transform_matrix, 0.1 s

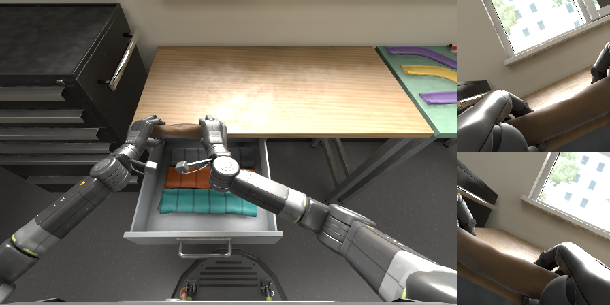R 538 87 789, 61 30 -74, 77 0 64, 23, tips 15 30 123, 21 67 125, 4 69 125, -13 66 122, -28 67 110. L 537 224 789, 61 -31 -73, -77 0 -64, 21, tips 15 -31 123, 21 -66 125, 4 -68 124, -12 -64 122, -28 -66 110. Base. Head 0 52. Camera 106 2 1322, 55 0 -84, 0 -100 0
right matrix: -0.193 0.770 0.608 0.538 0.954 0.003 0.300 0.087 0.229 0.638 -0.736 0.789; gripper: 0.023; thumb: 0.015 0.030 0.123; index: 0.021 0.067 0.125; middle: 0.004 0.069 0.125; ring: -0.013 0.066 0.122; little: -0.028 0.067 0.110
left matrix: -0.198 -0.770 0.607 0.537 -0.951 0.001 -0.310 0.224 0.238 -0.638 -0.732 0.789; gripper: 0.021; thumb: 0.015 -0.031 0.123; index: 0.021 -0.066 0.125; middle: 0.004 -0.068 0.124; ring: -0.012 -0.064 0.122; little: -0.028 -0.066 0.110
base: 0.000 0.000 0.000
head: 0.000 0.907

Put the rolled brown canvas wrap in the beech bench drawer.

right matrix: -0.195 0.765 0.614 0.537 0.954 0.003 0.299 0.087 0.227 0.644 -0.731 0.790; gripper: 0.007; thumb: 0.015 0.034 0.122; index: 0.021 0.065 0.125; middle: 0.004 0.068 0.125; ring: -0.013 0.064 0.122; little: -0.028 0.066 0.109
left matrix: -0.199 -0.765 0.612 0.537 -0.951 0.000 -0.309 0.225 0.237 -0.644 -0.728 0.790; gripper: 0.006; thumb: 0.015 -0.035 0.122; index: 0.021 -0.063 0.124; middle: 0.004 -0.067 0.124; ring: -0.012 -0.063 0.122; little: -0.028 -0.065 0.110
head: -0.002 0.906
